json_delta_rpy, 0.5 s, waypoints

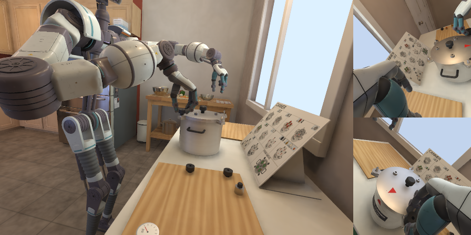R 529 -143 1071, -2 0 -100, 93 37 -2, 23, tips 22 35 153, 34 77 154, 9 79 154. L 690 253 1150, -1 0 -100, -62 78 0, 37, tips 21 -19 154, 21 -97 155, 9 -55 93. Base. Camera 646 -895 1213, -18 96 -24, 98 20 8

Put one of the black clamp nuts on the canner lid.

{"right": {"position": {"x": 1.9, "y": 0.0, "z": -2.1}, "rotation": {"roll": -0.9, "pitch": -1.1, "yaw": -43.4}, "grip": 0.06, "thumb": {"thumb_x": 1.6, "thumb_y": 17.1, "thumb_z": -4.3}, "index": {"index_x": -1.1, "index_y": -6.1, "index_z": -1.6}, "middle": {"middle_x": -0.1, "middle_y": -7.3, "middle_z": -2.7}}, "left": {"position": {"x": 1.0, "y": 0.1, "z": -0.1}, "thumb": {"thumb_x": 0.0, "thumb_y": -0.1, "thumb_z": 0.0}, "index": {"index_x": 0.0, "index_y": 0.3, "index_z": 0.0}, "middle": {"middle_x": 0.0, "middle_y": 0.2, "middle_z": -0.1}}, "base": {"forward": -0.2, "left": -0.1, "turn_left": 0.0}}
